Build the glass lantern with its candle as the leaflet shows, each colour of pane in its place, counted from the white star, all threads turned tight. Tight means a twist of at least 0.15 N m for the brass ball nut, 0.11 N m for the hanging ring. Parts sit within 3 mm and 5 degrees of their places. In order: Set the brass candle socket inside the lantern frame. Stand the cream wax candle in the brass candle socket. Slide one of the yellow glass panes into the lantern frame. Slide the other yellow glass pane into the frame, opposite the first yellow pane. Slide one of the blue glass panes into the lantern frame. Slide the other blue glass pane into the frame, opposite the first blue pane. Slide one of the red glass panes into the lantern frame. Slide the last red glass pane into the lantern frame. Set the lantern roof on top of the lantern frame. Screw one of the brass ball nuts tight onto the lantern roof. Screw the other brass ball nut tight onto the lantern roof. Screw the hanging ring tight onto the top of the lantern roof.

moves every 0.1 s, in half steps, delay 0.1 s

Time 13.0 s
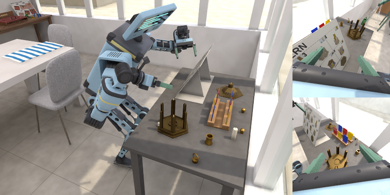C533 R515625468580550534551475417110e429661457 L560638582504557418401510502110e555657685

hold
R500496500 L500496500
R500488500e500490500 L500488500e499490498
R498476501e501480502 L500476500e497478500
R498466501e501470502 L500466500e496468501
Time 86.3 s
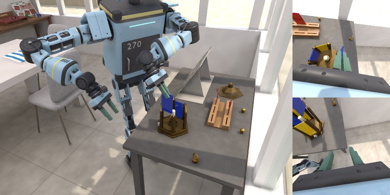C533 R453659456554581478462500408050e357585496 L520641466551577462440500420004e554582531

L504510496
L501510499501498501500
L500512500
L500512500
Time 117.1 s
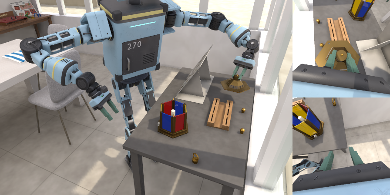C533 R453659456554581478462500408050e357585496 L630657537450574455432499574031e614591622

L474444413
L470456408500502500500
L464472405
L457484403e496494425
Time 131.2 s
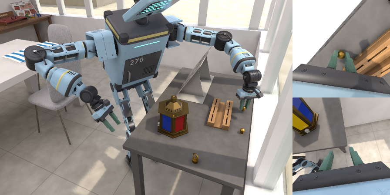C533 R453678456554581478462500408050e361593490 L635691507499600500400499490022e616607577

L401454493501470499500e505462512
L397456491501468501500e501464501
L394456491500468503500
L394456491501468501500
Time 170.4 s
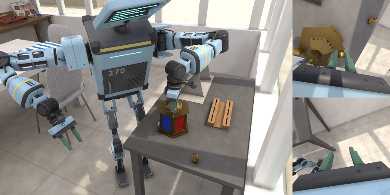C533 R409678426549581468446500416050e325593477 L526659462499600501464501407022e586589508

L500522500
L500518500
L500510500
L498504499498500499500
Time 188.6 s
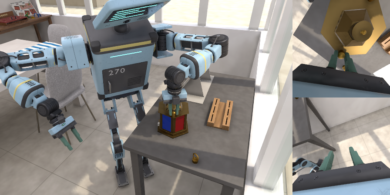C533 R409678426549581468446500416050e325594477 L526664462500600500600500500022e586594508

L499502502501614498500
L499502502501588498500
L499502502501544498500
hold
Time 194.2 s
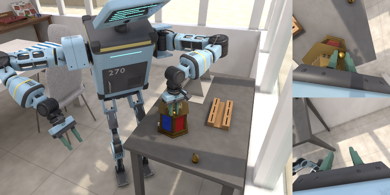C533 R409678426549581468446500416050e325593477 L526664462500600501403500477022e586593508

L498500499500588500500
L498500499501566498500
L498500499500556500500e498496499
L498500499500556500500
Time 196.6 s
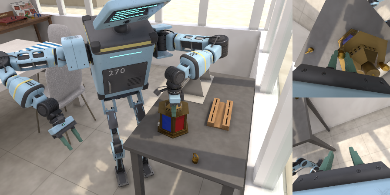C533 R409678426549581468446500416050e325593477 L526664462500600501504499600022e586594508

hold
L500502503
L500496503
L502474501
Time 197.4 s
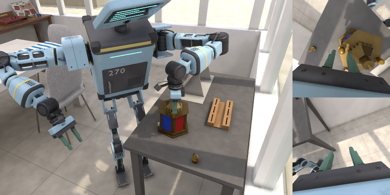C533 R409678426549581468446500416050e325593477 L528655458500600501508499600050e586590508

L545492411500520500500e477500470
L547500408500522500500e474500468
L547504408500524500500
L543528417498524499500
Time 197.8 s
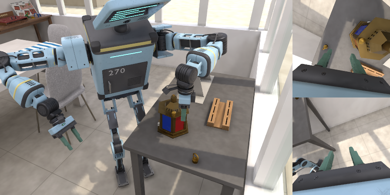C533 R409678426549581468446500416050e325593477 L538653439500600501523499597058e580590501

L537554428498526499500
L531576443498526499500
L524588455498524499500
L521596463498524499500
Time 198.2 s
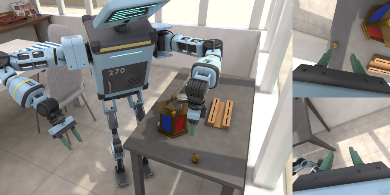C533 R409678426549581468446500416050e325594477 L545665425499600501541499591058e574600494

L517594468498522499500
L512576474500518500500
L509552482498512499500
L504528491498506499500
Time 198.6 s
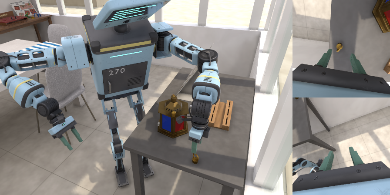C533 R409678426549581468446500416050e325594477 L548682419499600502553499585058e569608491

hold
hold
hold
L496522499
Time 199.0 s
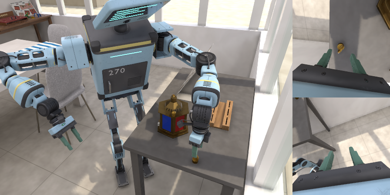C533 R409678426549581468446500416050e325593477 L548685418500600501555499583058e568610490

L493544500
L494556501
L498552499
L500548500
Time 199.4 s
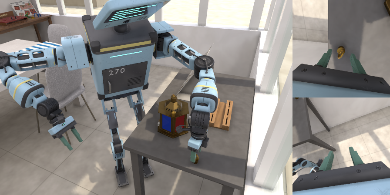C533 R409678426549581468446500416050e325594477 L547694418500600501555499583058e566614489

L500538500
L501522498
hold
hold
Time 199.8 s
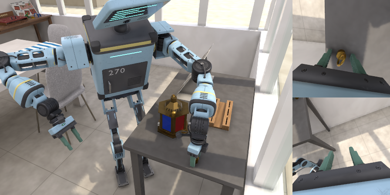C533 R409678426549581468446500416050e325593477 L547701418500600501555499583058e563619488

L499500502500502500460
L500500500500502500460
L500500500500500500460
hold
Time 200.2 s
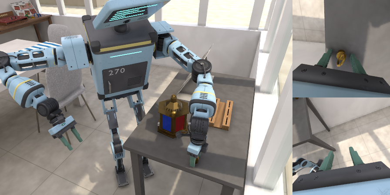C533 R409678426549581468446500416050e325593477 L547701418500600501556499583058e563619488

hold
L500500500500500500473
hold
hold
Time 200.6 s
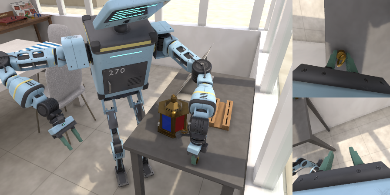C533 R409678426549581468446500416050e325593477 L547701418500600501556499583027e563619488

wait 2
L500472500
L499444502500496500500
L500432507500484500500
L498438513500472500500e527458511
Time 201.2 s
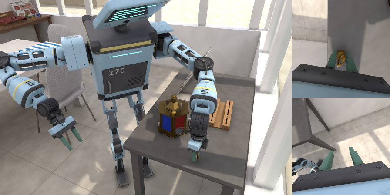C533 R409678426549581468446500416050e325593477 L547692419500600501552499586027e566613490

L496440515499464502500e528458513
L494442515500462500500
L494444515502462501500
L495448516502464501500
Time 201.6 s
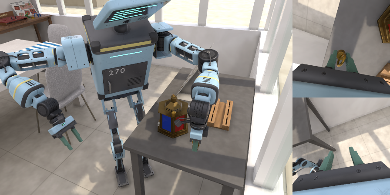C533 R409678426549581468446500416050e325593477 L546679422500600501526499596027e571605492

L496446515500464500500
L495446514500462500500
L494446515500462500500
L494446515500464500500
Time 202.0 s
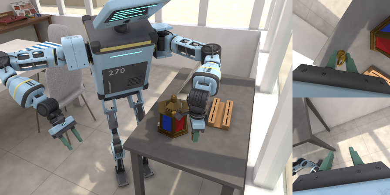C533 R409678426549581468446500416050e325593477 L545668425500600500499500600027e575599495

L496448515500464500500
L496448515502462501500
L496446515502462501500
L495446516500462500500
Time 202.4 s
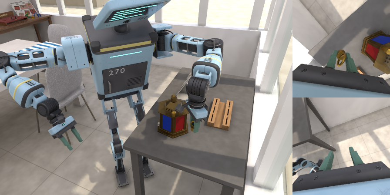C533 R409678426549581468446500416050e325593477 L545658428500600501475499597027e577595497

L494446515500464500500
L494446515500464500500e504466511
L494448518500462500500e506466515
L495454524500462500500e508470516
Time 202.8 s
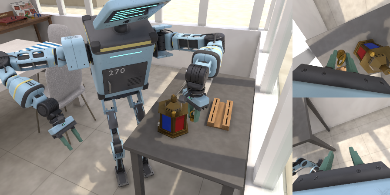C533 R409678426549581468446500416050e325593477 L543645432500600500446500584027e579586500

L490462530502464501500
L488472536502464501500
L486482542500462500500
L485490546500462500500
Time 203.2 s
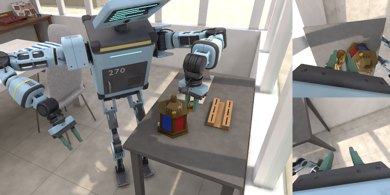C533 R409678426549581468446500416050e325594477 L541639438500600501427499569027e580583503

L484496551500462500500
L483498555500462500500
L483500555502464501500
L482500554502464501500e515488529
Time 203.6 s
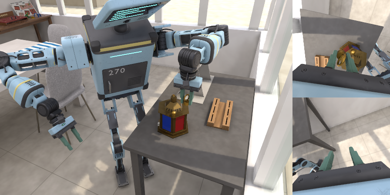C533 R409678426549581468446500416050e325594477 L538638451500600500410500543027e586581511

L482500554500462500500
L482498554500462500500
L482500554502462501500
L482500554502462501500
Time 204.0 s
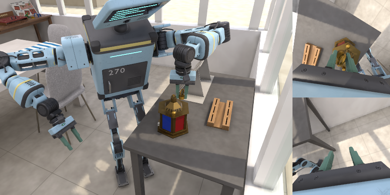C533 R409678426549581468446500416050e325593477 L534638461500600500402500519027e588579515

L485500554500462500500
L482498554500464500500
L482500554502464501500e506486522
L484502551502464501500
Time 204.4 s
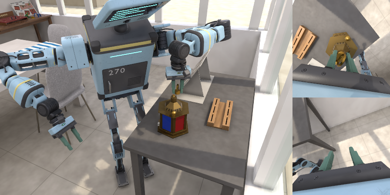C533 R409678426549581468446500416050e325594477 L531638473500600500400500492027e590578520

L488510539500472500500
L491518526500484500500
L496516512502492501500
hold
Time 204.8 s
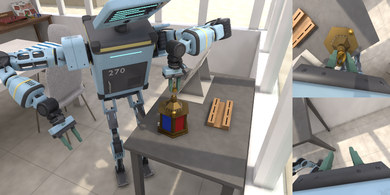C533 R409678426549581468446500416050e325593477 L528640480500600501403500474027e591577523

L500500500500500500500
hold
L500502500
L500516500
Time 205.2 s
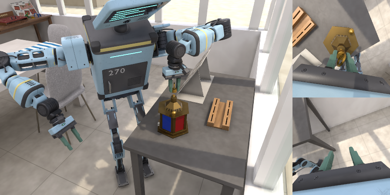C533 R409678426549581468446500416050e325593477 L528641480500600501403500474027e592578523

L499528502
L499530502
L500524500
L500520500
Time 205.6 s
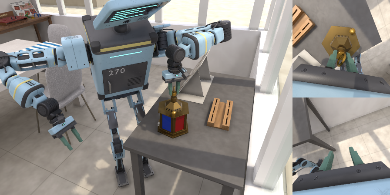C533 R409678426549581468446500416050e325593477 L528647481500600501403500474027e592580522

L500518500
L500510500
hold
hold
L500504500500542500500
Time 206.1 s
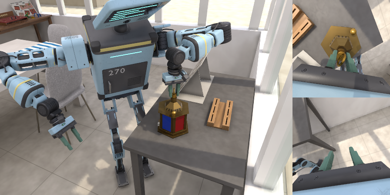C533 R409678426549581468446500416050e325593477 L528648481500600501403500474027e592581522

L500504500500586500500e500502500
L500504500500604500500
L500504500500606500500
L500504500500608500500
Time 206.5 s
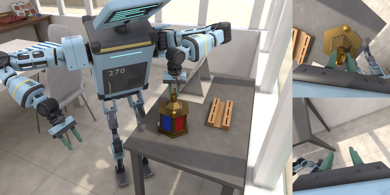C533 R409678426549581468446500416050e325593477 L528648481500600501403499523027e592582522

L500504500500608500500e500506497
L500504500500606500500
L500504500500606500500
L500504500500606500500e500508497
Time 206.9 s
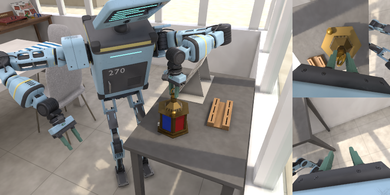C533 R409678426549581468446500416050e325593477 L528649481499600501447499585027e593584522

L500504500500608500500
L500504500500608500500
L500504500500606500500e501510498
L500504500500606500500
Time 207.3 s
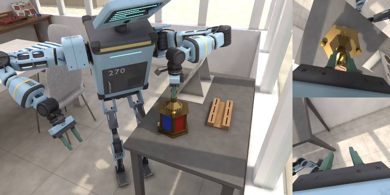C533 R409678426549581468446500416050e325593477 L528649481499600501532499595027e593586522

L500504500500606500500e500506497
L500504500500606500500
L500506500500608500500e502504501
L498506499500608500500
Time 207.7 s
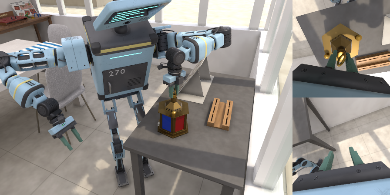C533 R409678426549581468446500416050e325593477 L528649481500600501589500545027e593587522

L498506499500606500500
L498506499500606500500
L498506499500606500500e503506500
L498506499500606500500
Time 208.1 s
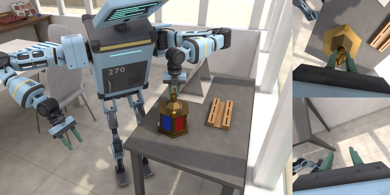C533 R409678426549581468446500416050e325594477 L528649481500600501598500478027e593589521

L498506499500600500500
L498506499500564500500
L498506499500524500500
hold
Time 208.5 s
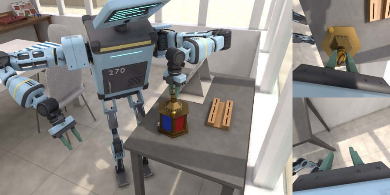C533 R409678426549581468446500416050e325593477 L528649481500600501563501423027e593590521

hold
L500500500
hold
hold
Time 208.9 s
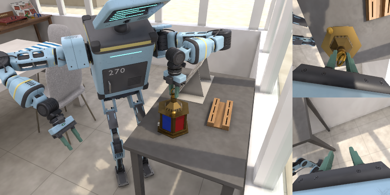C533 R409678426549581468446500416050e325594477 L528649481500600501563501422027e593590521

hold
L500500500500500500521
hold
hold
hold
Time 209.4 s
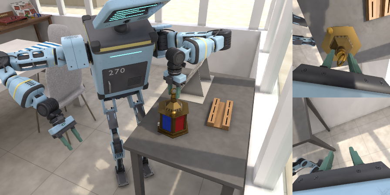C533 R409678426549581468446500416050e325593477 L528649481500600501563501422048e593590521

L500500500500496500500
L498502499500462500500
L498504499500418500500
L500504500500394500500e498498499
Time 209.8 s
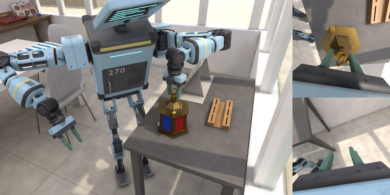C533 R409678426549581468446500416050e325593477 L528649481500600501577501436048e593590521

L500502500500388500500
L500500500499388502500e499488504
L500500500499386502500
L500500500500386500500
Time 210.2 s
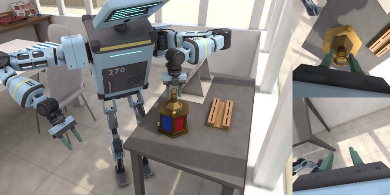C533 R410678426549581468446500416050e325594477 L528649481500600500599500513048e593589521

L499502502502388501500e500494500
L500498500500388500500
L500498500500386500500
L500500500500386500500e498494499
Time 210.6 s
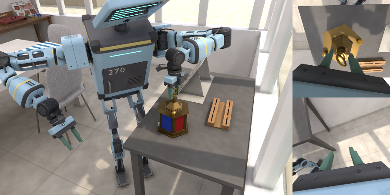C533 R409678426549581468446500416050e325594477 L528649481500600501548499588048e593588521

L500500500500386500500
L500500500500388500500e500488503
L500498500500388500500
L500500500500386500500
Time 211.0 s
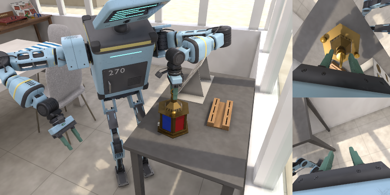C533 R409678426549581468446500416050e325593477 L528649481500600501467499594048e593585522

L500502500500386500500e500496500
L500500500500388500500
L500500500500388500500e500488500
L500498500500386500500
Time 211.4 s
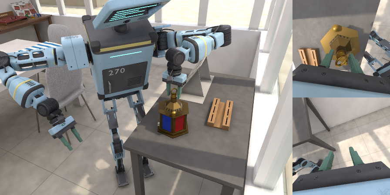C533 R409678426549581468446500416050e325594477 L528649481500600501412499548048e593585521

L500498500500386500500
L500500500500388500500e499492502
L500500500500388500500
L500500500500386500500
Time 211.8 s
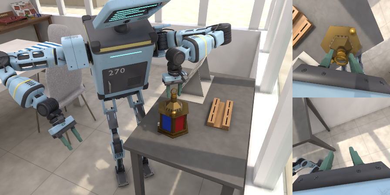C533 R409678426549581468446500416050e325593477 L528649481499600501410500457048e592583522

L500500500500388500500e497490500
L501500498500388500500
L500500500500386500500
L500502500500386500500e497488500
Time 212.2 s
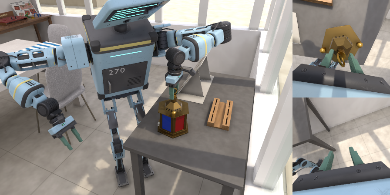C533 R409678426549581468446500416050e325594477 L528649481499600501471501404048e592581522

L500500500500390500500
L500498500500426500500
L500500500500468500500
L500500500
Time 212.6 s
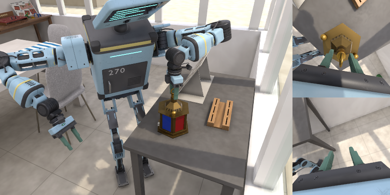C533 R409678426549581468446500416050e325594477 L528649481500600501525501403048e592579522

L500500500500500500468
hold
hold
hold
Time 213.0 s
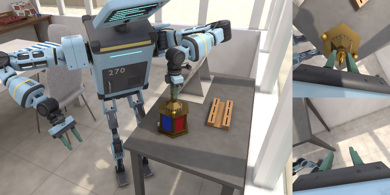C533 R409678426549581468446500416050e325594477 L528649481500600501526501403028e592579522

L500500500500504500500
L500500500500538500500
L500500500500582500500e500502500
L500500500500606500500
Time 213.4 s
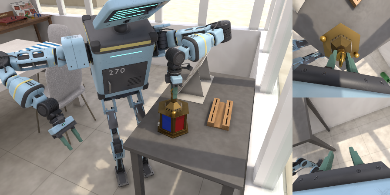C533 R409678426549581468446500416050e325594477 L528649481500600501506501400027e592580522

L500500500500612500500
L500500500500614500500
L500500500500614500500e498508496
L498500499500614500500
